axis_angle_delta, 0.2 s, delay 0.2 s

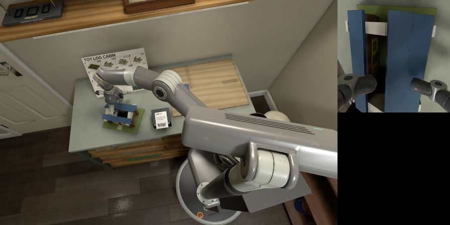R 564 498 134, -10 5 -99, 88 -47 -11, 49, tips 0 -37 158, 30 123 159, 0 35 160, -30 124 157. Base. Camera -70 266 1137, 45 -6 -89, -27 -96 -7

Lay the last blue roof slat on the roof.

position: 0.1 -2.7 1.4; rotation: -0.06 -0.14 -0.99 2.7; gripper: 4.2; thumb: 0.0 0.2 0.0; index: 0.0 0.1 -0.1; middle: 0.0 -0.4 -0.1; ring: 0.0 -0.1 0.1
base: 0.0 0.0 0.0
